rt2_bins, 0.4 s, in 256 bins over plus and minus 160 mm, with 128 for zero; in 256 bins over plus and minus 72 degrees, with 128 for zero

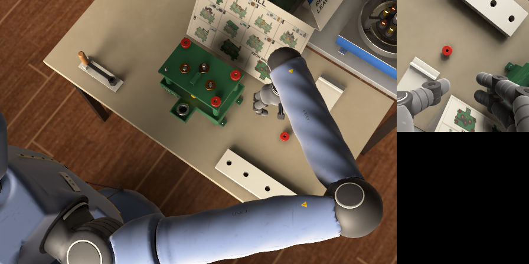R 718 -331 949, -1 1 -100, -54 84 1, 39, tips 0 -32 176, 15 30 178, -15 30 178. Base. Camera 196 -504 2509, 19 20 -96, 59 -81 -5

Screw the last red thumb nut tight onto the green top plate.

0 126 98 89 128 128 186 189 128 128 128 128 128 128 128 128 128 128 128 128
